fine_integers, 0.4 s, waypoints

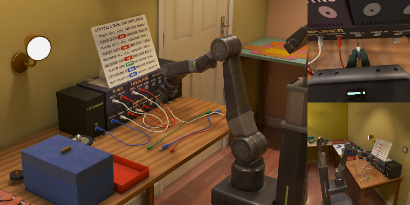R 630 -114 861, 50 3 -86, 6 -100 0, 11. Base. Camera -775 1728 1738, 58 -74 -35, -79 -62 -1
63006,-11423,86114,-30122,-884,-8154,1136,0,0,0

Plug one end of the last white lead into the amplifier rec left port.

64212,-11408,85443,-30290,-256,-8266,36,-7,1,0
